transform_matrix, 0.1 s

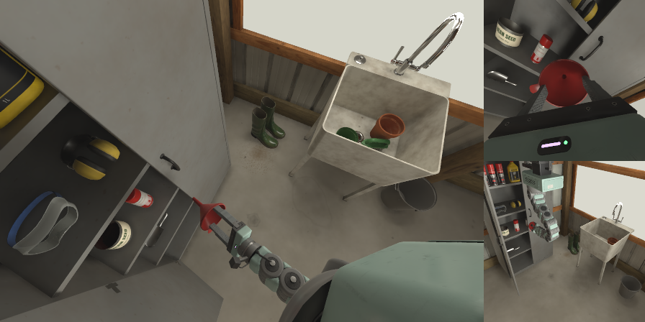R 361 -72 986, 92 -25 -30, 8 -63 77, 83. Base. Camera 244 -50 1734, 16 -33 -93, -90 -43 0
matrix: 0.383 0.084 0.920 0.361 0.734 -0.632 -0.247 -0.072 0.561 0.770 -0.304 0.986; gripper: 0.083
base: 0.000 0.000 0.000

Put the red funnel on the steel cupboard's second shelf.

matrix: 0.382 0.084 0.920 0.361 0.734 -0.632 -0.247 -0.072 0.561 0.770 -0.304 0.982; gripper: 0.110
